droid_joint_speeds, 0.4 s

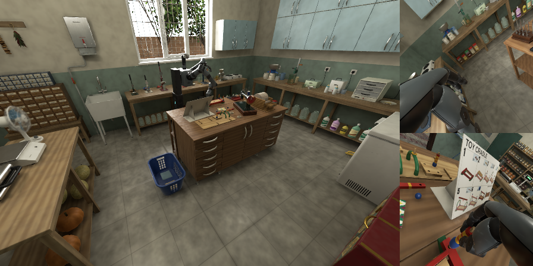R joints 12 122 -53 121 -89 81 -13, 213 -486 137, -3 -3 -100, -87 -49 4, 5, tips 17 37 123, 25 60 125, 6 55 124, -14 43 56. L joints 59 52 -29 110 54 -100 50, 618 173 410, 0 0 -100, -100 0 0, 96, tips 17 13 122, 29 -106 123, 6 -107 125, -18 -107 121. Torso joints 703. Base. Camera -999 -2328 895, 41 74 -53, 87 -50 -2

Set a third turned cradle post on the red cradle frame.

[0.00, -0.02, 0.00, -0.02, -0.01, 0.00, -0.01, 1.00, 0.000, 0.000, 0.000, 0.000, 0.000, 0.000, 0.000, 0.000, 0.000, 0.000, 0.000, 0.000, 0.01, -0.01, -0.01, -0.01, 0.00, 0.00, 0.00, 0.00, 0.000, 0.000, 0.000, 0.000, 0.000, 0.000, 0.000, 0.000, 0.000, 0.000, 0.000, 0.000, 0.000, 0.000, 0.000, 0.000]
